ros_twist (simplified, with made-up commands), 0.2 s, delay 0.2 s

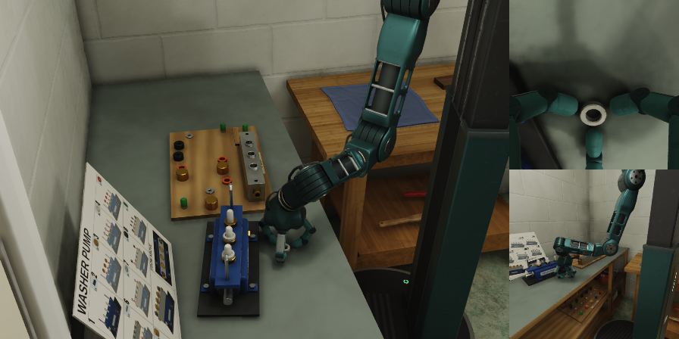R 344 254 -1, 0 0 -100, -79 62 0, 38, tips 0 -28 136, 23 13 137, -23 13 137. Base. Camera 333 1253 934, 6 -82 -57, -100 -7 -2

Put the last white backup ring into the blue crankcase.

twist: {linear: {x: 0.000, y: 0.000, z: -0.008}, angular: {x: 0.00, y: 0.00, z: 0.00}}
gripper: {position: 0.024}
thumb: {thumb_x: 0.000, thumb_y: 0.012, thumb_z: -0.003}
index: {index_x: -0.013, index_y: -0.002, index_z: -0.001}
middle: {middle_x: 0.010, middle_y: -0.006, middle_z: -0.001}
cmd_vel: {linear: {x: 0.000, y: 0.000}, angular: {z: 0.00}}
